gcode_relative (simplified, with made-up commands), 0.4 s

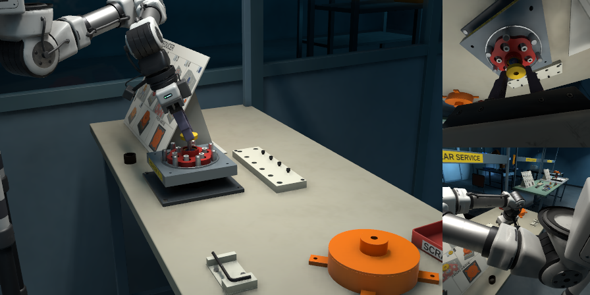R 543 -213 128, 35 -11 -93, 29 96 0, 38. Base. Camera 176 -1305 490, 36 87 -33, 92 -39 -3

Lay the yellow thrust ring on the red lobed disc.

G91 G1 X0.0 Y0.1 Z-7.1 A0.0 B0.0 C0.0 S28.3
